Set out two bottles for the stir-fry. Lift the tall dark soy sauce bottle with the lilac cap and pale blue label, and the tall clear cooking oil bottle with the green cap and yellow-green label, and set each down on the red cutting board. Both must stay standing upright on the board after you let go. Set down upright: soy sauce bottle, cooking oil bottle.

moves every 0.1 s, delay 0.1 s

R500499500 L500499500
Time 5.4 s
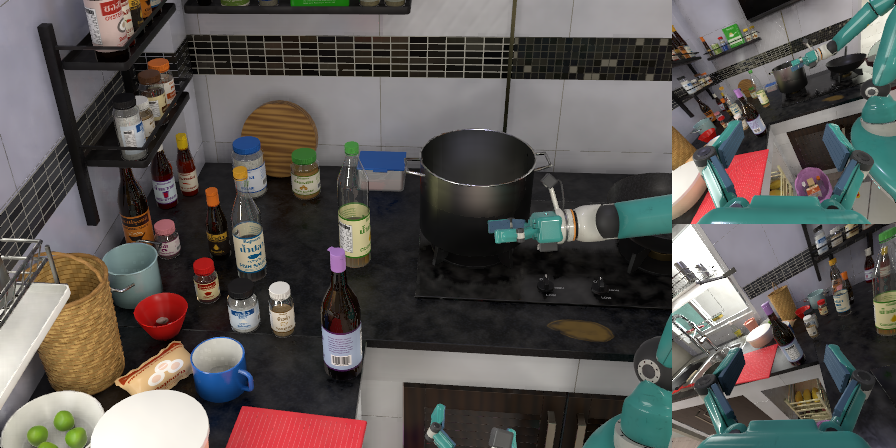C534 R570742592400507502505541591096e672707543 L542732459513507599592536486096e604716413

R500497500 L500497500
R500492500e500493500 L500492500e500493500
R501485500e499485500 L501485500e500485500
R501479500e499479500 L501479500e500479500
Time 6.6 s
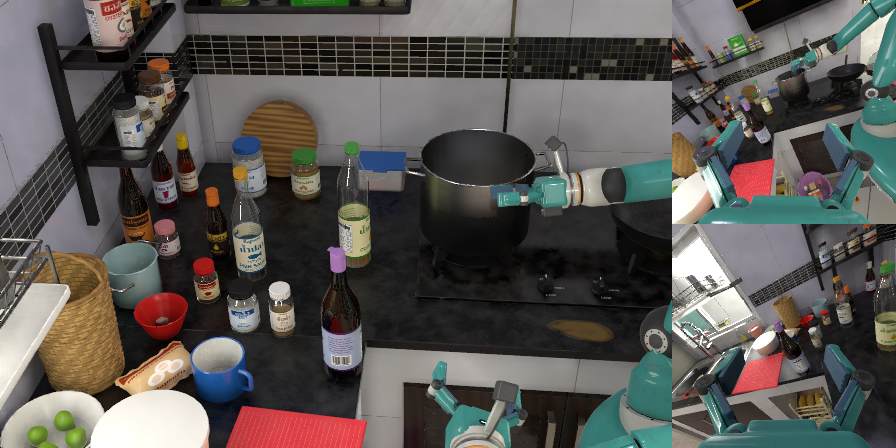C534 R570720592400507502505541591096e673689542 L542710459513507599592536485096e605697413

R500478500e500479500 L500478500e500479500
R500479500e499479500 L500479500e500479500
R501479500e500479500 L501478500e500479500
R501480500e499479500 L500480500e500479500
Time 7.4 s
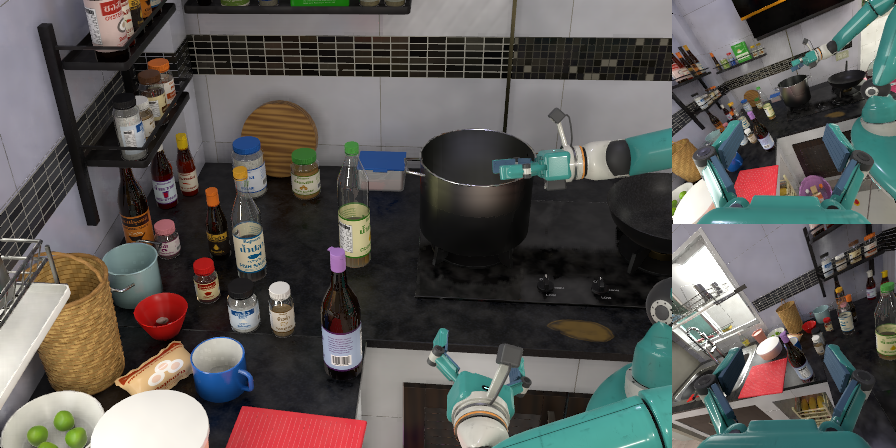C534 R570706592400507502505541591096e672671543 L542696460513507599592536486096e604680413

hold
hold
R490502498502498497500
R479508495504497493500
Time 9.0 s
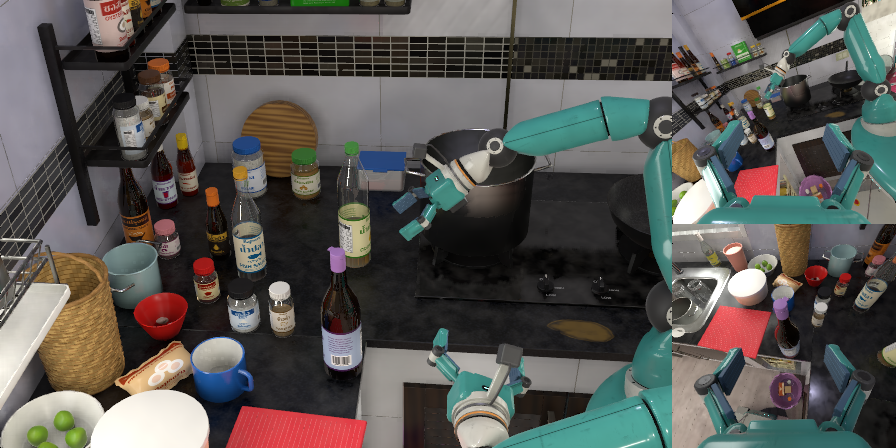C534 R521728582423563490493508599096e638675574 L542696460513507599592536486096e604680413

R471519495507495488500
R479515496505496491500
R489508498503498496500
R497502499
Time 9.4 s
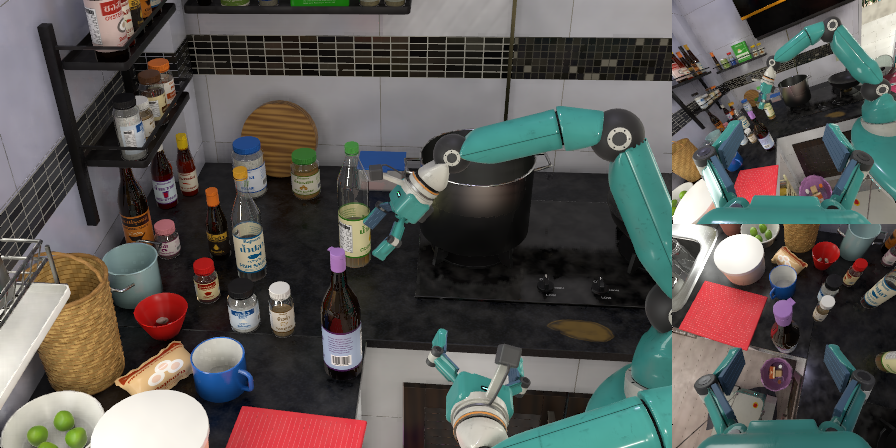C534 R509736580435575491486501599096e618680575 L541696459513507599592536486096e604680413

hold
hold
R501499500500500500500
hold
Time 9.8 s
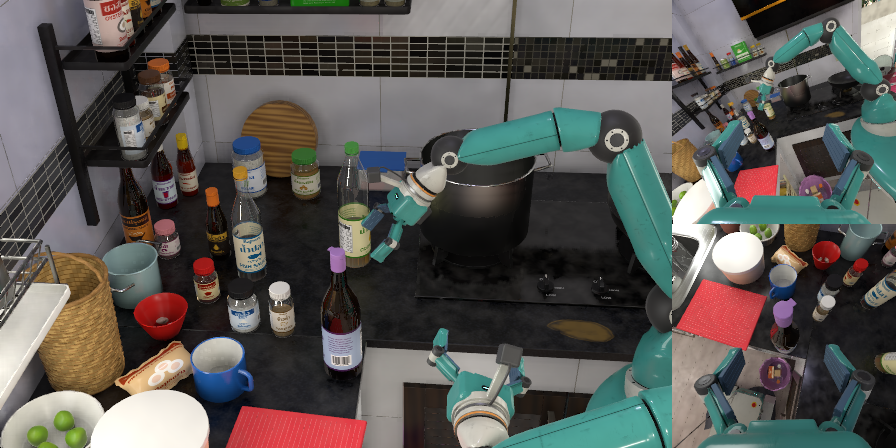C534 R509737579435575491486500599096e617681575 L542696459513507599592536486096e604680413

R496503500
R487513498
R477524497
R470532497
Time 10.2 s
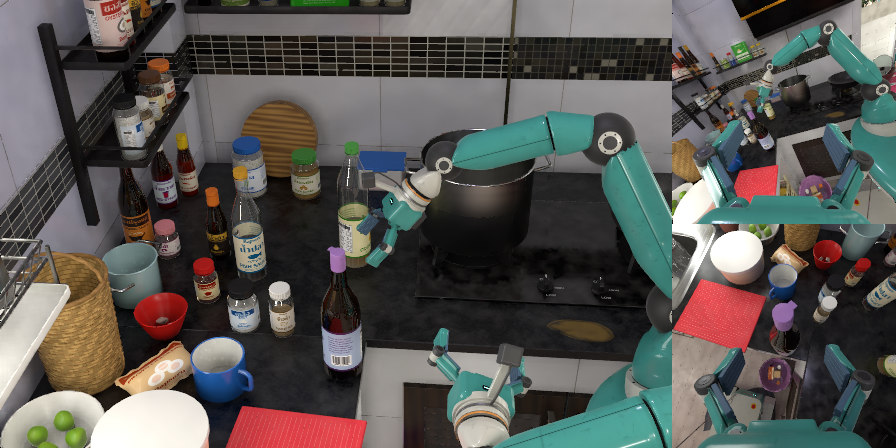C534 R505741579435575491486500599096e614682575 L542696459513507599592536486096e604680413

R471531497500500500476
R479523497
R489513498500500500460
R496505499500500500460
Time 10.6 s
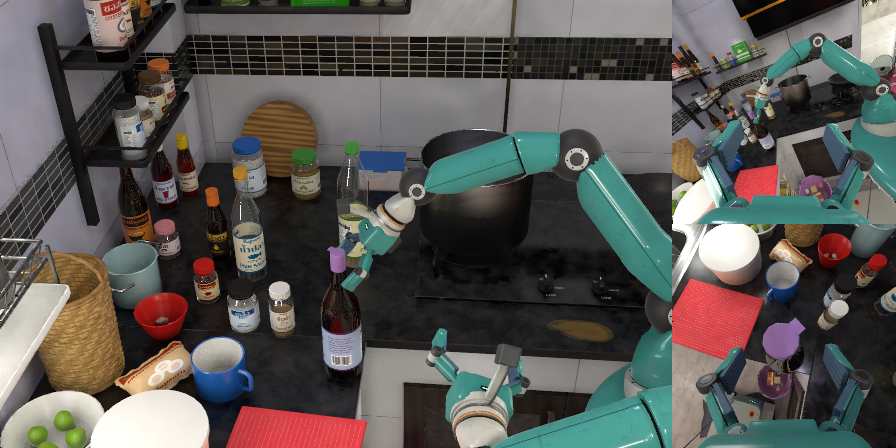C534 R494753578436576491486500599091e602689575 L541696460513507599592536486096e604680413

R499500500500500501460
R500498500500500501460
R500498500500500500460
R501498500500500500460
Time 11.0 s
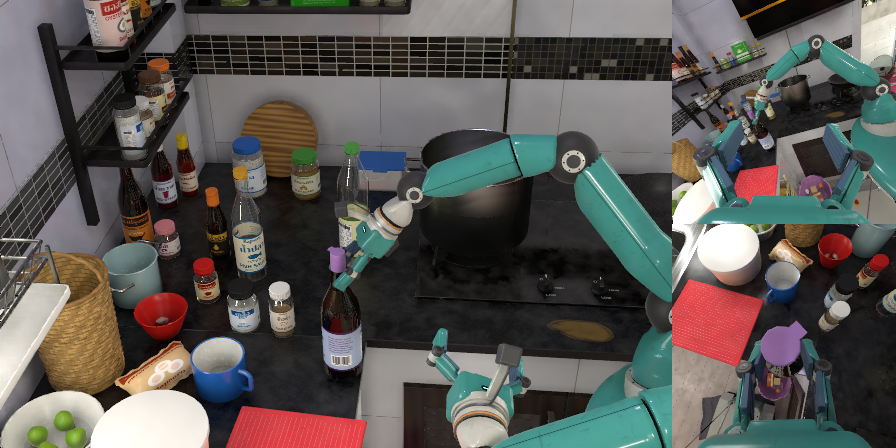C534 R493754578435576491486500599037e600690575 L541696459513507599592536486096e604680413

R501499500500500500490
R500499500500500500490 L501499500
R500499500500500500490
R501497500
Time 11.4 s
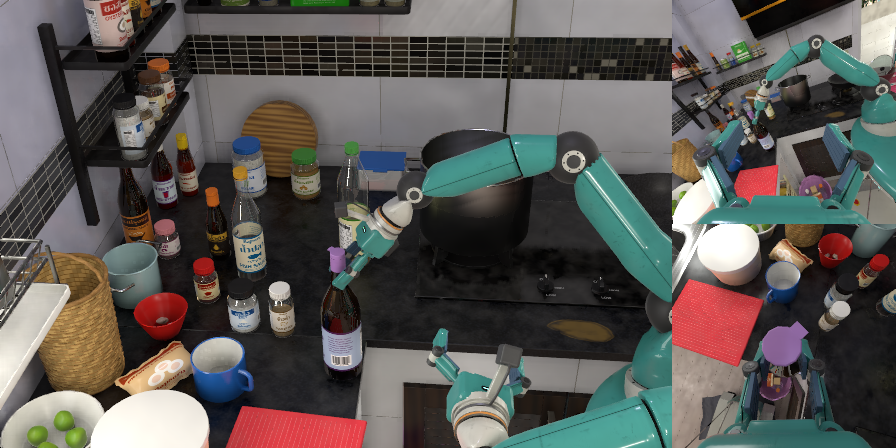C534 R493754577435576491486500599033e600690575 L542696459513507599592536486096e604680413

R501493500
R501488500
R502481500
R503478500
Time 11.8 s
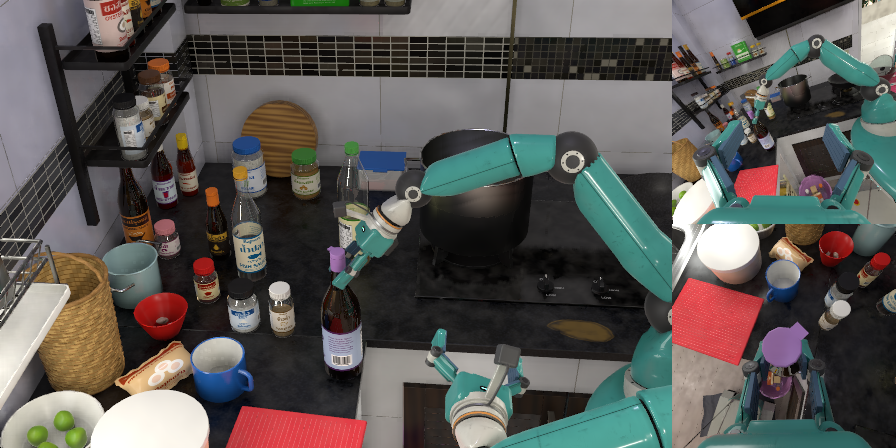C534 R493753577437577491486501599033e600690575 L541697460513507599592536486096e604680413

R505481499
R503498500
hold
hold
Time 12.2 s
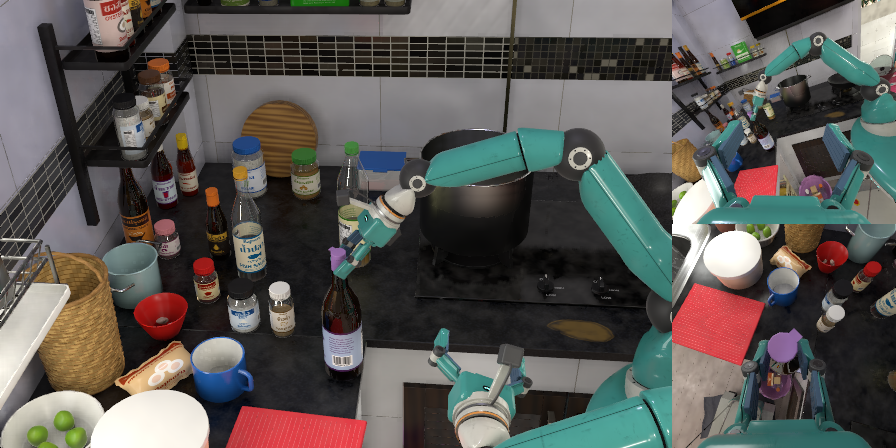C534 R494748577435576491486500599034e602689574 L542696459513507599592536486096e604680413

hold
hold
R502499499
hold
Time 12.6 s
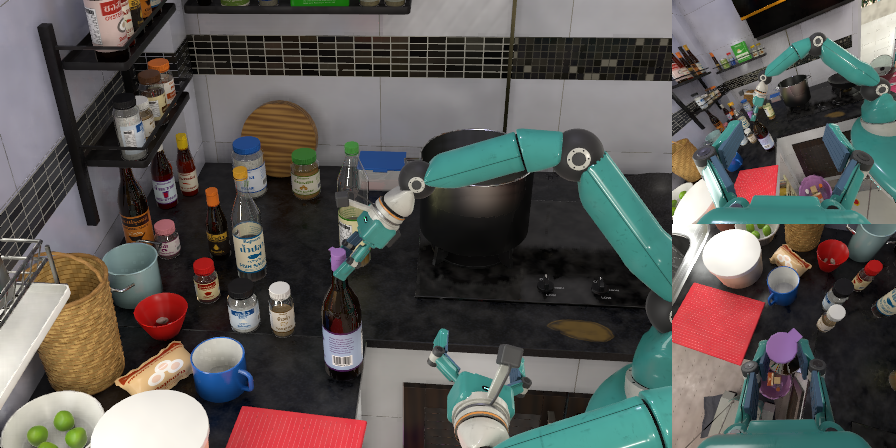C534 R494748577435576491486500599034e602689575 L542696459513507599592536486096e604680413

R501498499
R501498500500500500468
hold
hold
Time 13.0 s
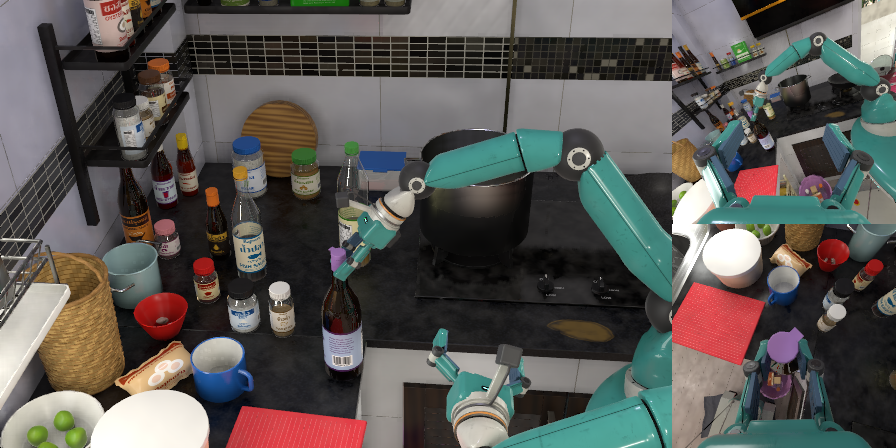C534 R494748577435576491486500599032e602689574 L541696459513507599592536486096e604680413

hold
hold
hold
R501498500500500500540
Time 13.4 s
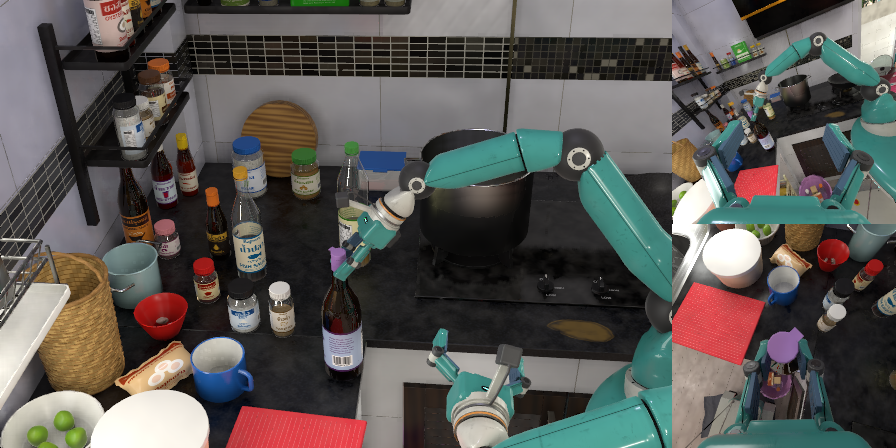C534 R494748577435576491486500599031e602689575 L541696459513507599592536486096e604680413

hold
hold
hold
hold
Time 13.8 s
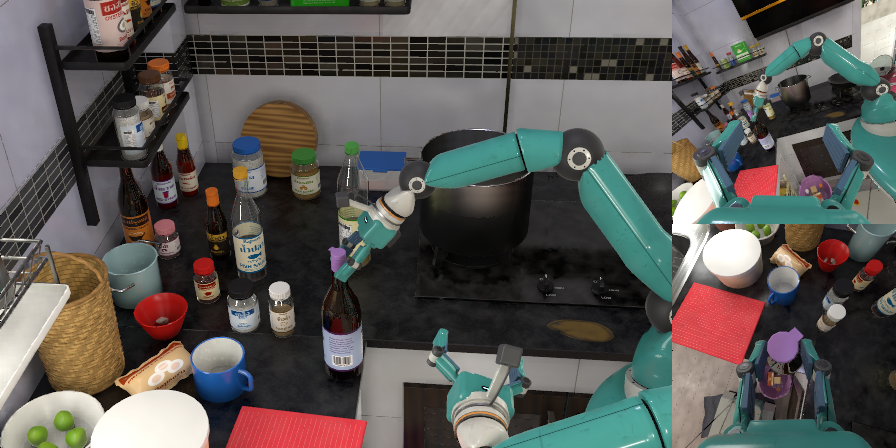C534 R494748577435576491486500599049e602689574 L542696459513507599592536486096e604680413

hold
hold
hold
hold
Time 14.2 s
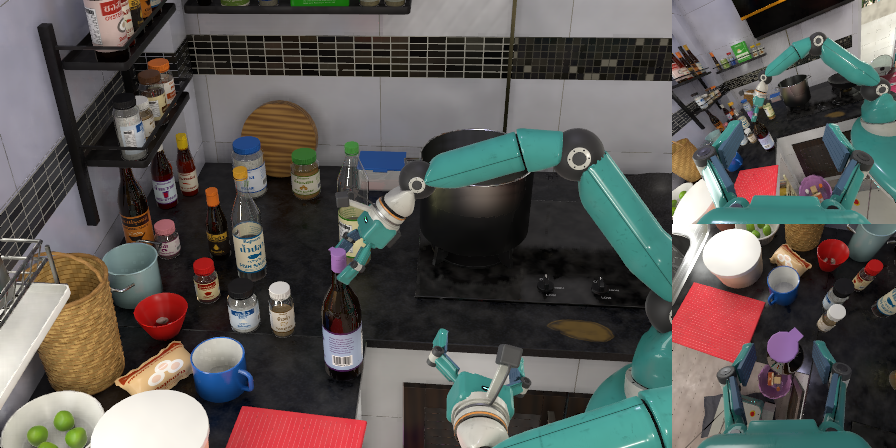C534 R494748577435576491486500599072e602689574 L542696459513507599592536486096e604680413

hold
R501499500
R501500500
R501505500
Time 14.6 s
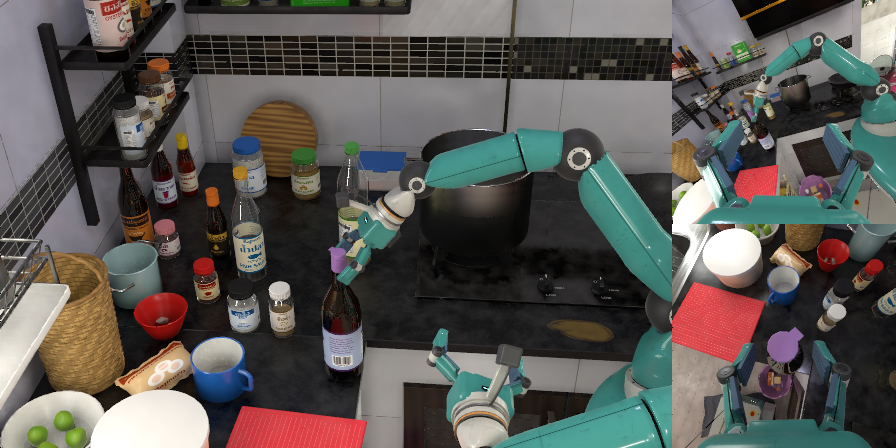C534 R494748577435576491486500599072e602689574 L542696459513507599592536486096e604680413

R501511500
R499512500
R498509500
R499504499
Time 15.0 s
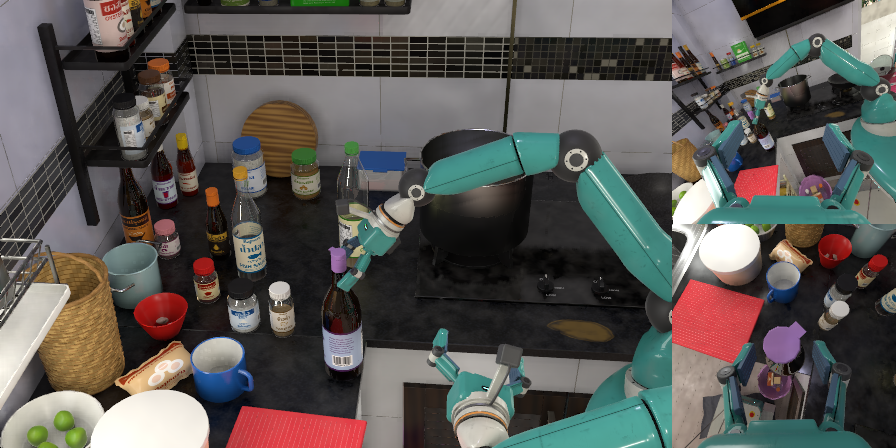C534 R494753577435576491486500599072e601690575 L542696459513507599592536486096e604680413

hold
hold
R501498500500500501460
R500499500500500501460
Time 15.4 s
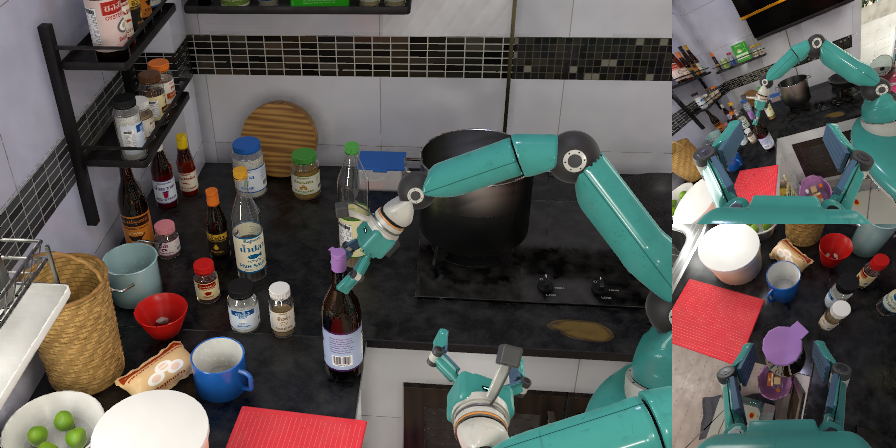C534 R494754577435576491486500599072e600690575 L542696459513507599592536486096e604680413

R500499500500500500460
hold
R501499500500500500460
R501499500500500500460
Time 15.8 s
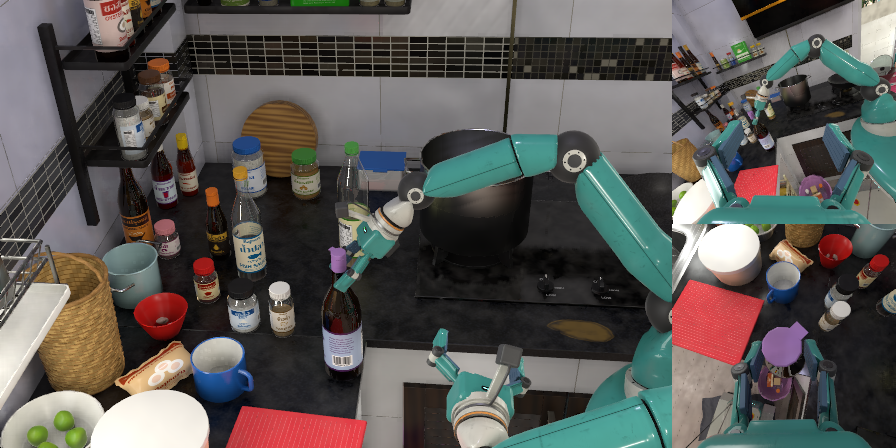C534 R494754577435575491486500599045e600690575 L542696459513507599592536486096e604680413

R501499500500500500462
hold
hold
hold
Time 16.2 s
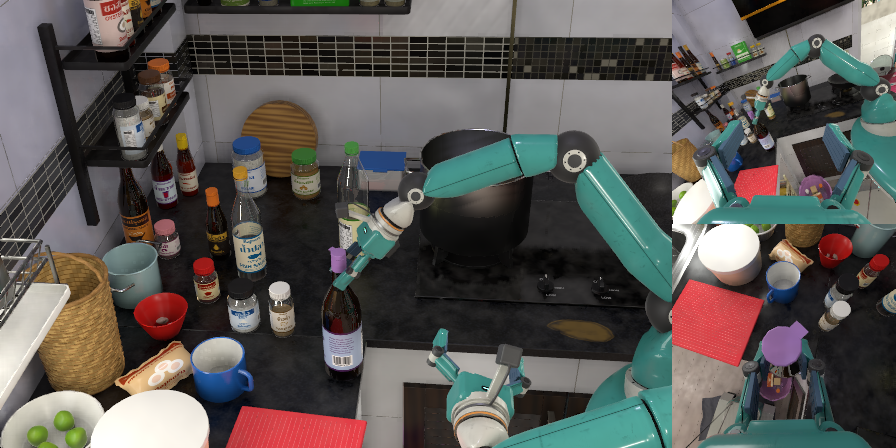C534 R494754577435575491486500599033e601690575 L542696459513507599592536486096e604680413

hold
R501498500
R501494500
R501490500
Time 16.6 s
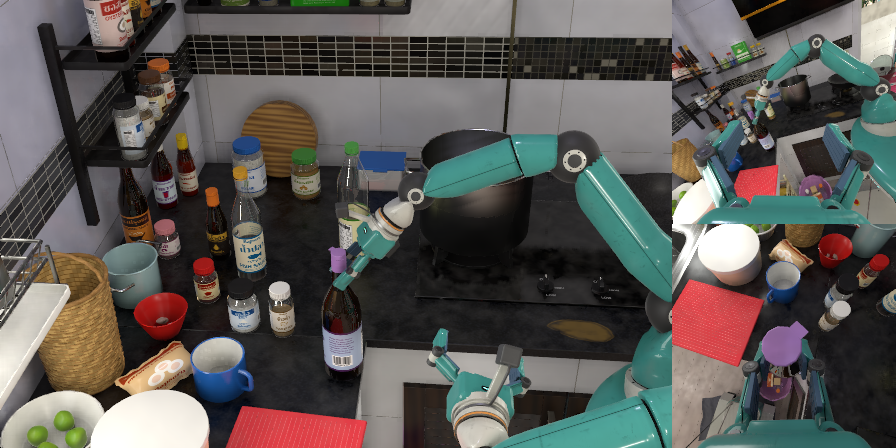C534 R494754577435575491486500599033e601690575 L541696459513507599592536486096e604680413

R502484500
R503478499
R503480499
R504485500
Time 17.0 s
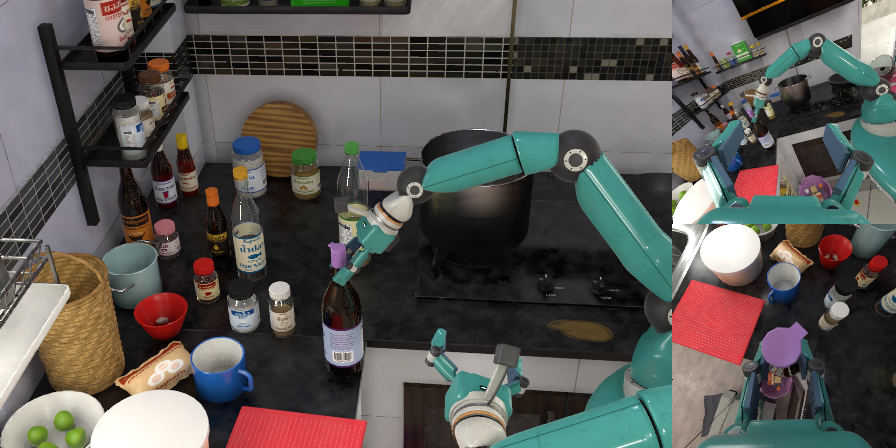C534 R494750577436576491486500599033e601689575 L541696460513507599592536486096e604680413

hold
hold
R502489497
R501483493500499501500
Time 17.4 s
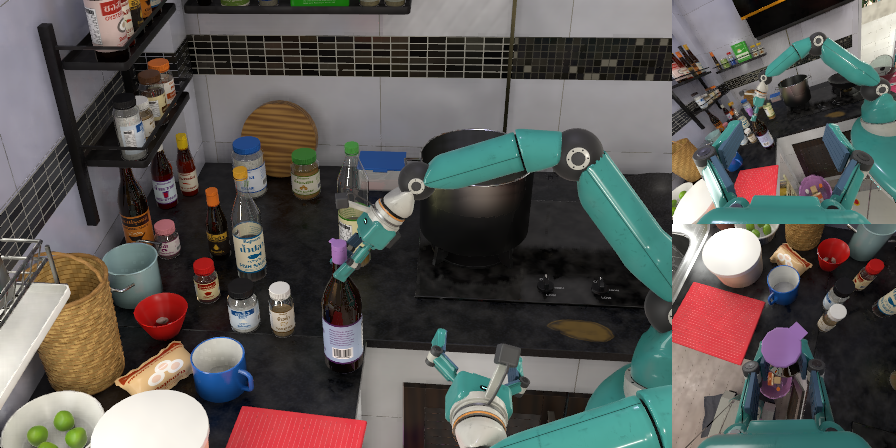C534 R494749577435576491486500599033e602689574 L541696460513507599592536486096e604680413

R499480488500498501500
R498483482500497502500
R496487476500495501500
R494490470500494501500
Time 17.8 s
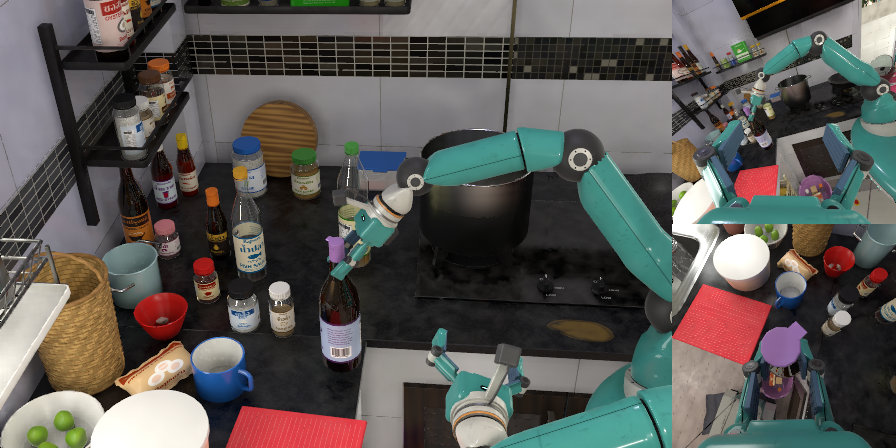C534 R493743571435576489483500598033e602688572 L541696460513507599592536486096e604680413

R493492464500493501500
R492494459500493501500
R491494455500492501500
R490495452500491501500
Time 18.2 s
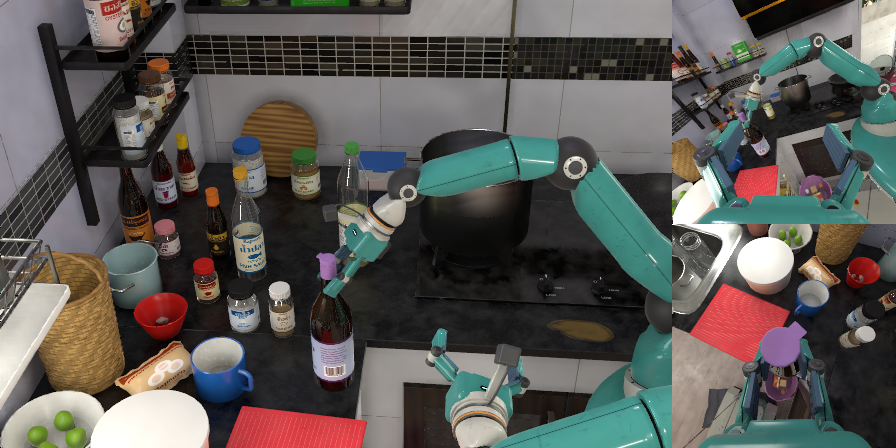C534 R488743555437576482472500596033e598689568 L541696460513507599592536486096e604680413

R489494451500491501500
R490494451500491501500
R490494452500492501500
R490494452499492501500
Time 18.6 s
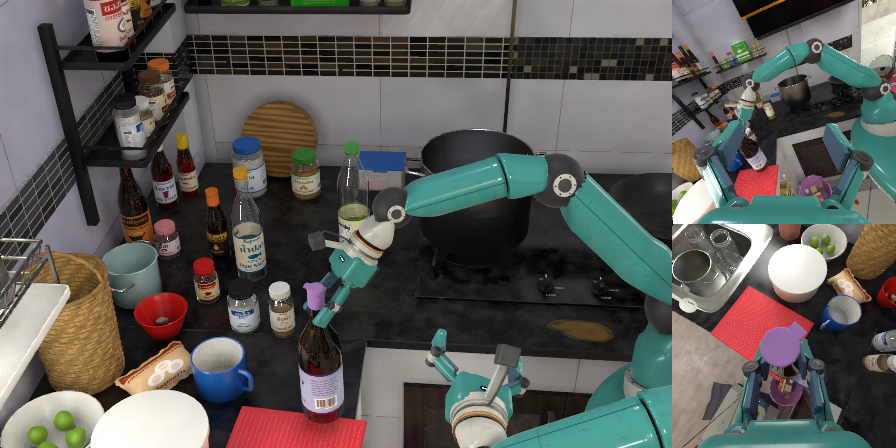C534 R483743534440576474460500592033e590692559 L541696460513507599592536486096e604680413

R490494452499491501500
R489493452500491502500
R489493455500492502500
R491493458499493502500
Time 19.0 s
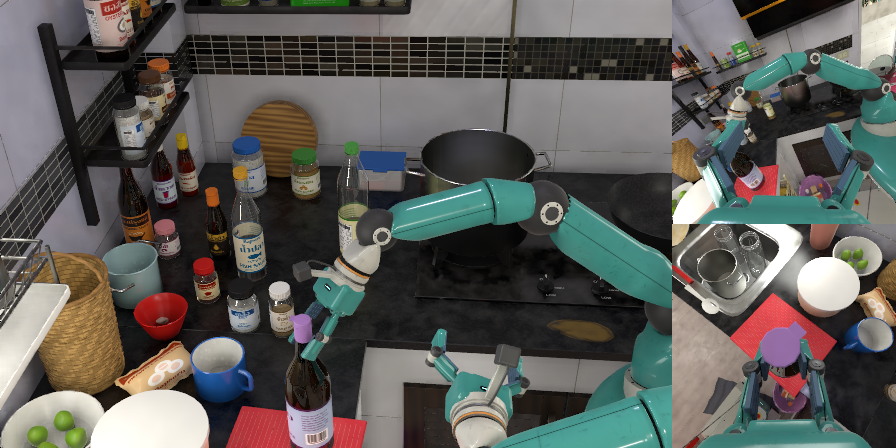C534 R478743513445576467448500586033e582699548 L541696460513507599592536486096e604680413

R492496464499493502500
R493498469500494502500
R495503476500496501500
R497506481500496501500
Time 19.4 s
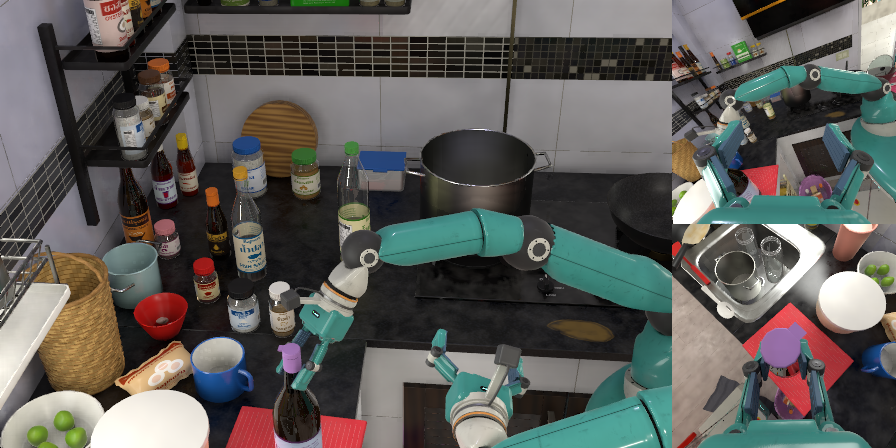C534 R474745498448576461440500580033e575709538 L541696459513507599592536486096e604680413

R498508488
R500508494
R501505498
R503501500500499501500
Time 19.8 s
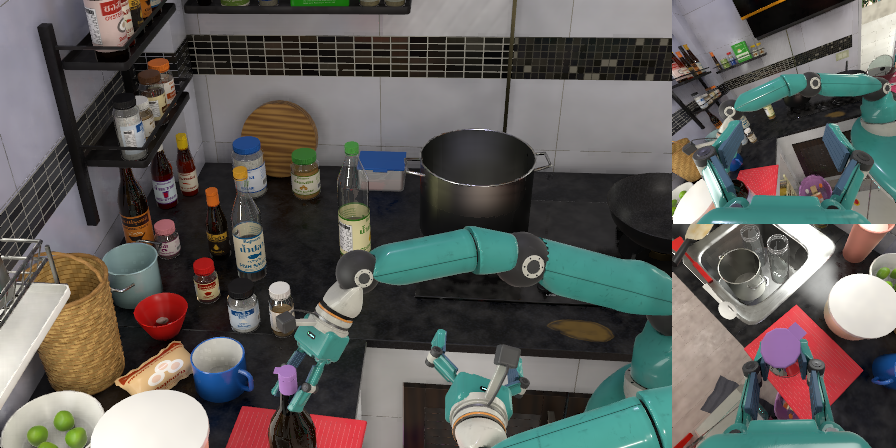C534 R472751493449576460438500578033e572715533 L541697459513507599592536486096e604680413

R503497501
hold
hold
hold
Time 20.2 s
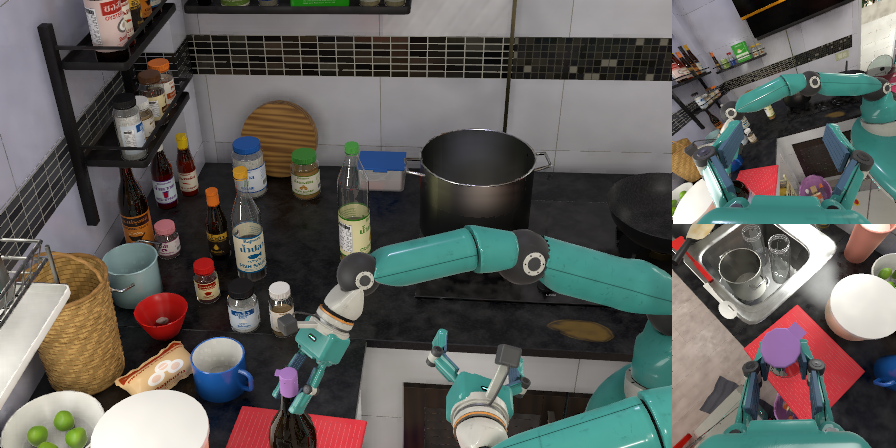C534 R473751493449575459437500578033e572714534 L541696459513507599592536486096e604680413

R501500500500500500523
hold
hold
hold
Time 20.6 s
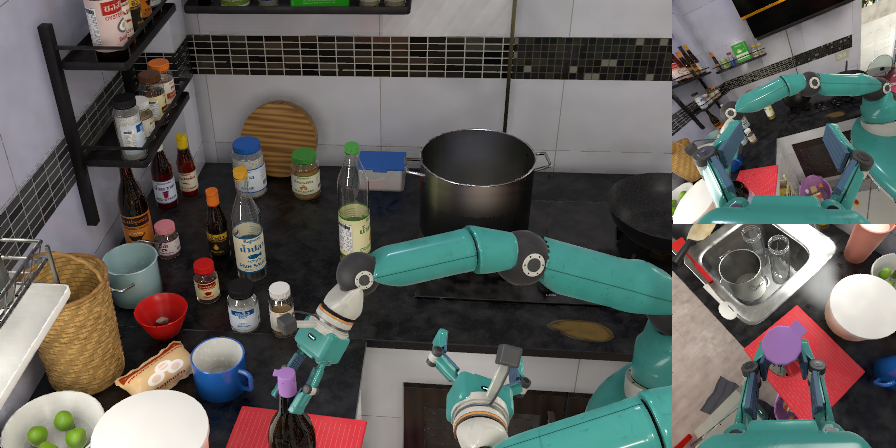C534 R472751493448575459438500578038e572715534 L541696459513507599592536486096e604680413

hold
hold
hold
hold
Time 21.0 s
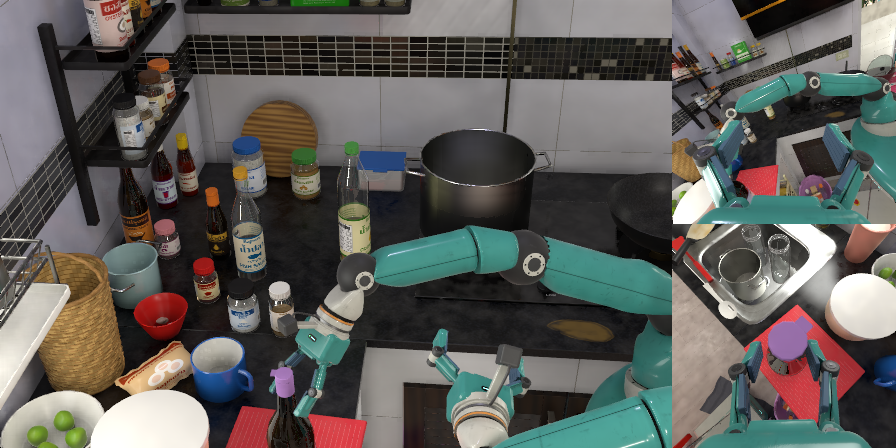C534 R473752493449575459437500578056e572714534 L541696459513507599592536486096e604680413

hold
R507488504500500500540
R513476510
R520463516500500501500
R524459521500501501500 L502498500
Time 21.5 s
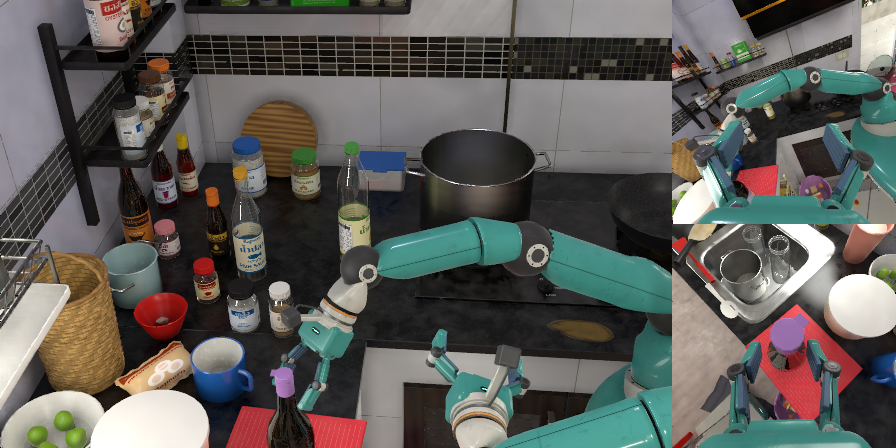C534 R475747495448575459437500578062e575709537 L541696459513507599592536486096e604680413

R524460529500502502500
R523467536500503503500
R521476543500505503500
R519485548500506503500
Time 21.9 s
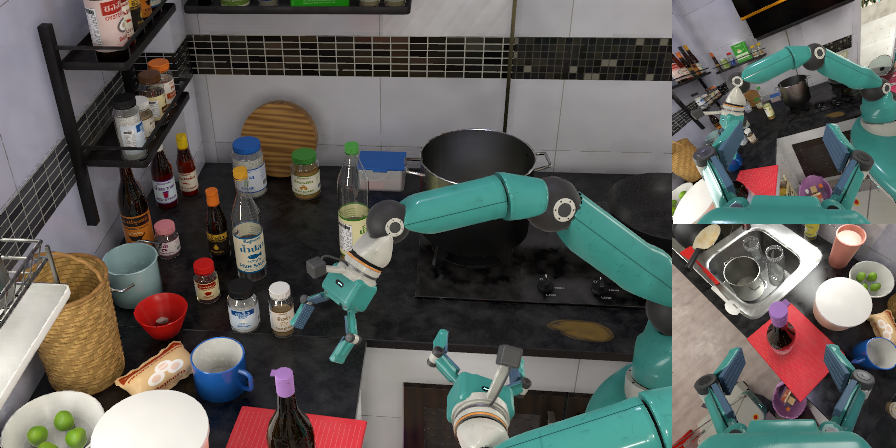C534 R485732507445573460440498580096e587693547 L542696459513507599592536485096e604680413

R516492552499508503500
R514496553499509503500
R513497553500510503500
R513497552500510503500
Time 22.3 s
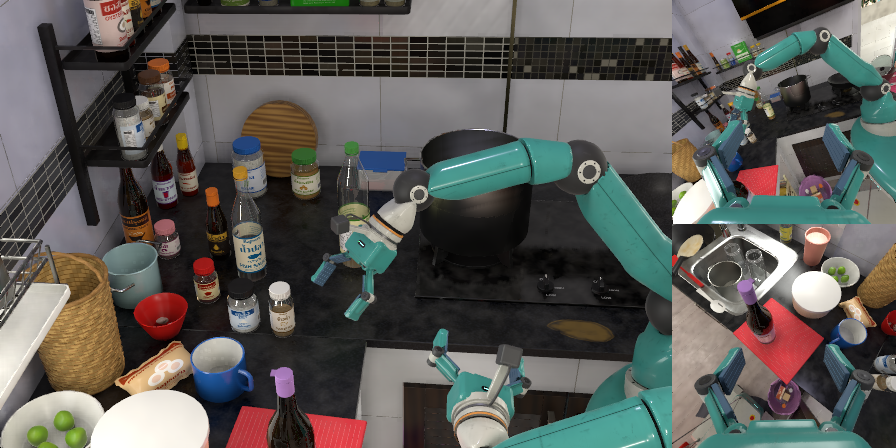C534 R492728529437570466449496586096e600685559 L542696459513507599592536485096e604680413

R513498552500511503500
R514498553499511503500
R514498554499512503500
R513497554500512503500
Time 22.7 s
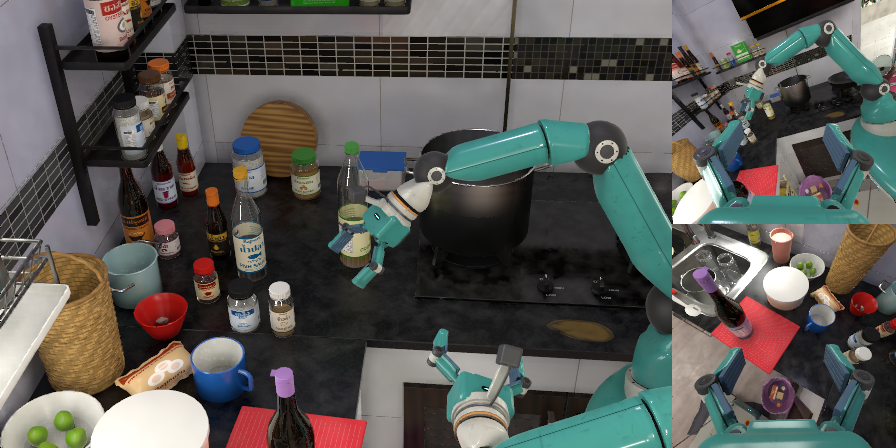C534 R497727552429566476464495593096e610681568 L542696459513507599592536485096e604680413

R513497553500513503500
R514497553500513503500
R514498553500513503500
R513498553500513503500
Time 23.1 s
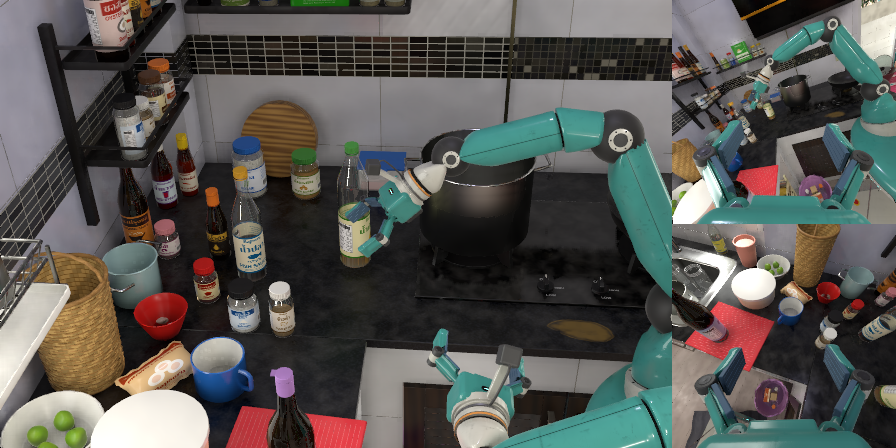C534 R502727575422562489482494598096e618679574 L542696459513507599592536486096e604680413

R513498554500514503500
R514498554500514503500
R514497553500514503500
R514498553500514503500
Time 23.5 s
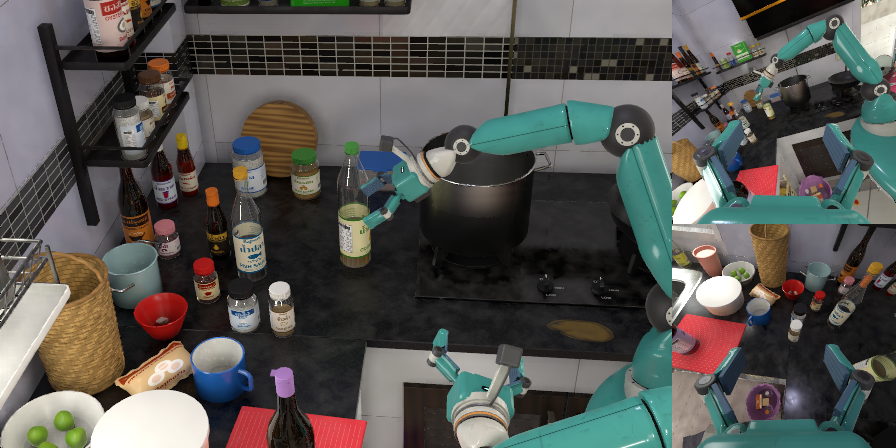C534 R508726598419558505502495600096e624679577 L542696459513507599592536486096e604680413

R514498554500514503500
R514498554500514503500
R514498554500514503500
R514498554500513504500
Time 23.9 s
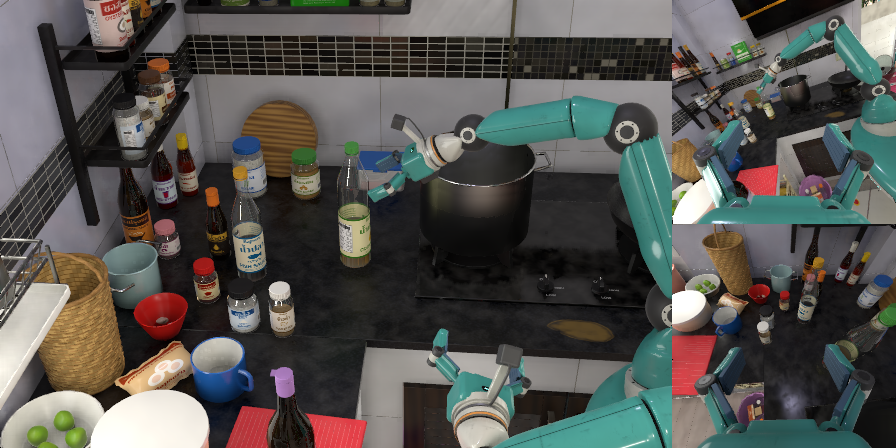C534 R514726621419555521522496597096e626680581 L542696459513507599592536486096e604680413

R514498554500513504500
R513499554500513503500
R510500554500513503500
R506503553500512503500
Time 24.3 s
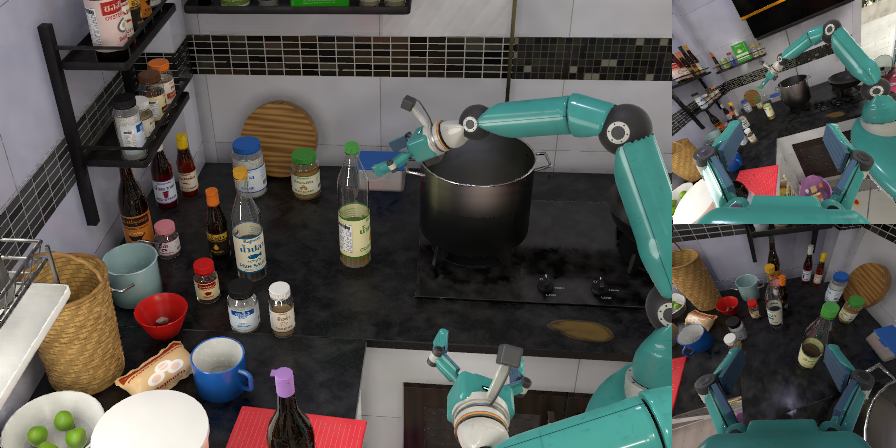C534 R519725644422551536540498591096e625683585 L542696459513507599592536486096e604680413

R499505544501509503500
R494506532501506502500
R495504516
R498501505500501501500
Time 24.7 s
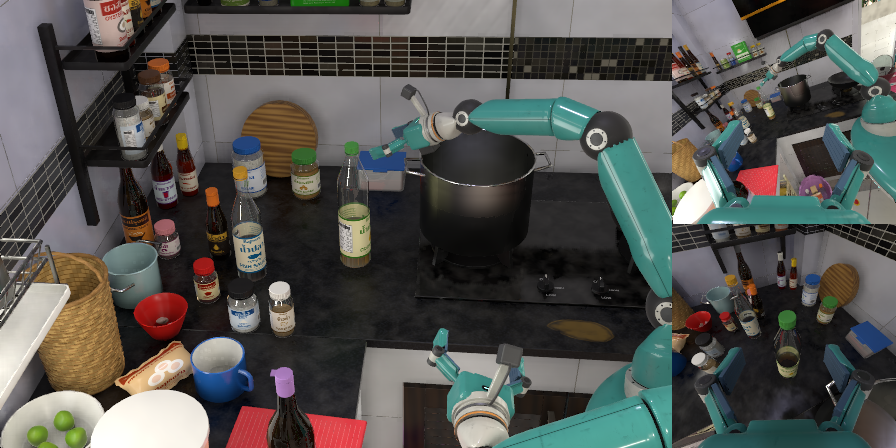C534 R519728663425548546552500585096e618690592 L542696460513507599592536486096e604680413

R501498500
hold
R499499501
R489504506
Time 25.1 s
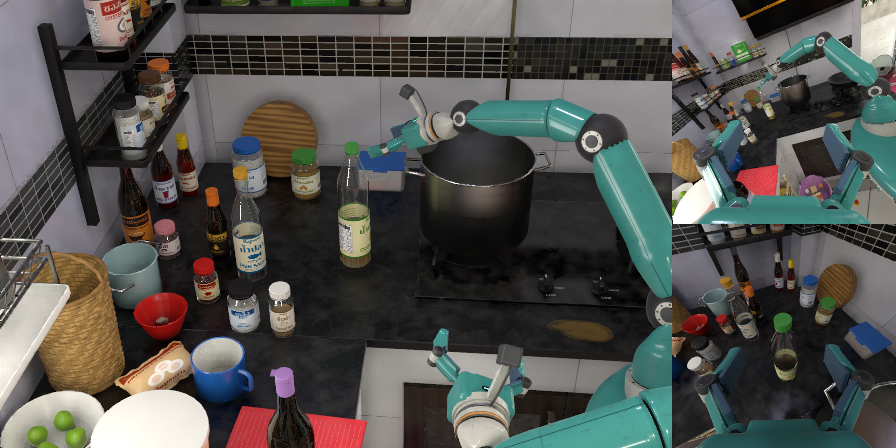C534 R519728664425547546553500585096e618691592 L542696459513507599592536486096e604680413

R478510513
R469517519501500500500
R465519521501500500476
R472515516
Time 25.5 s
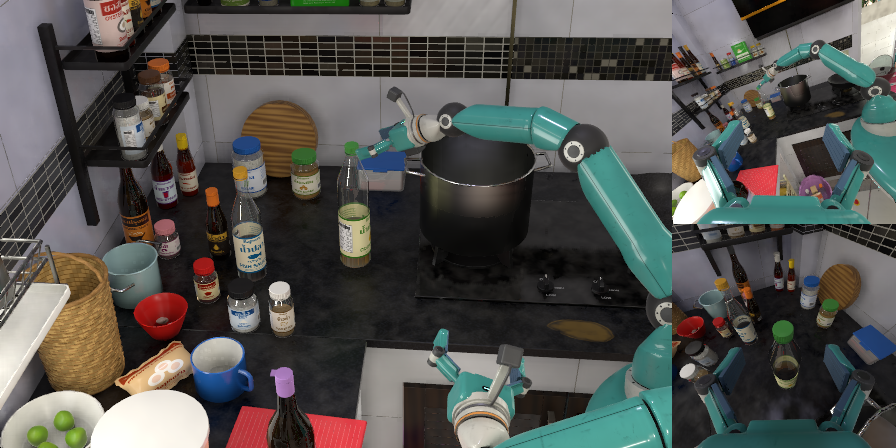C534 R510733669425547547553500585096e609700596 L542696459513507599592536486096e604680413

R482509511500500501460
R492502505501500501460
R498500502501500501460
R500498501
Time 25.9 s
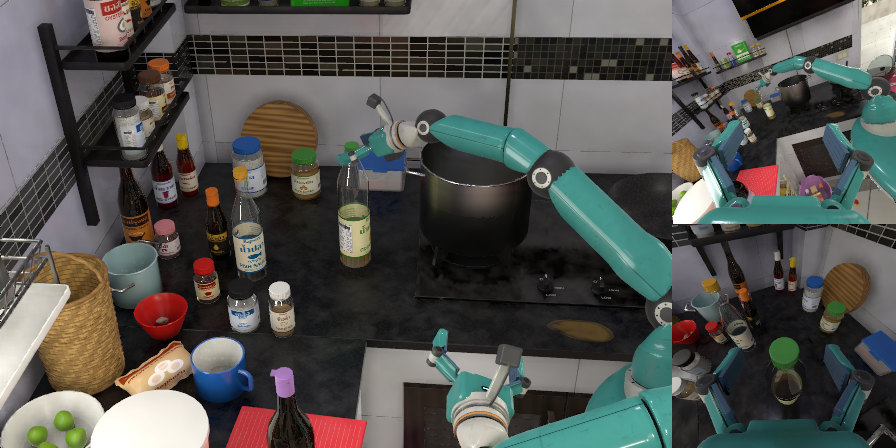C534 R501738674425547547553500585096e598714600 L541696459513507599592536486096e604680413

R501499500500500500460
R501499500500500500460
R500498500500500500460
R501498500500500500460
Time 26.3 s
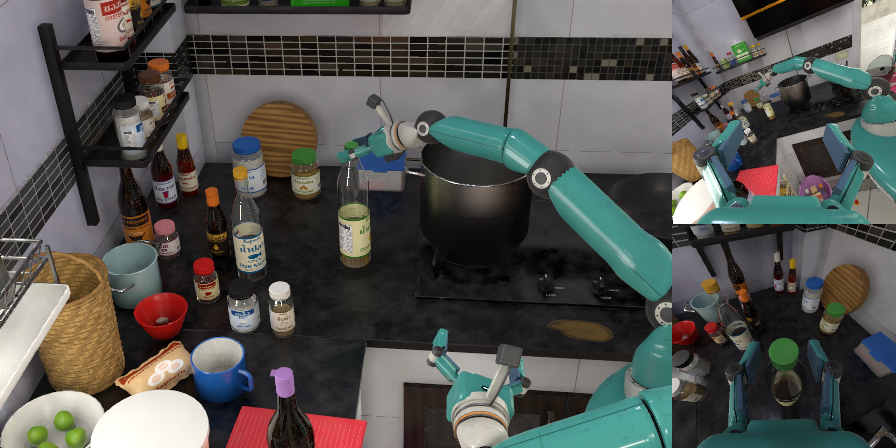C534 R501738675425547547553500585052e598714600 L541696459513507599592536486096e604680413

R501499500500500500462
hold
hold
hold
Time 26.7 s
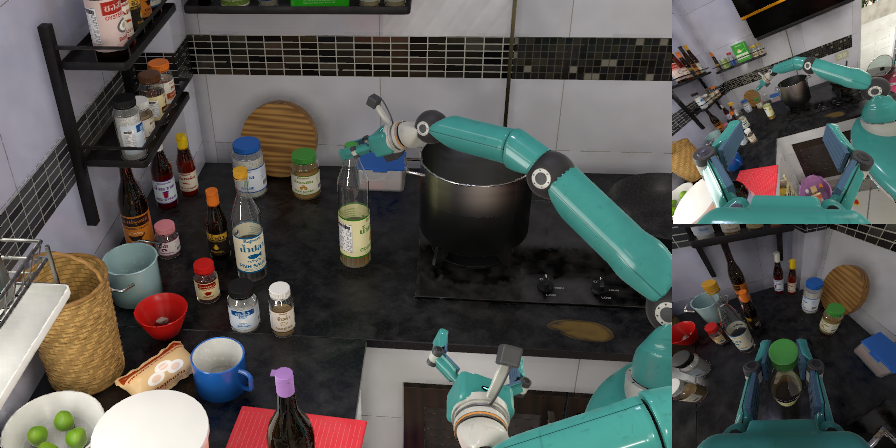C534 R501738675425547547553500585031e598714600 L542696459513507599592536486096e604680413

R500499500
hold
hold
R501495500
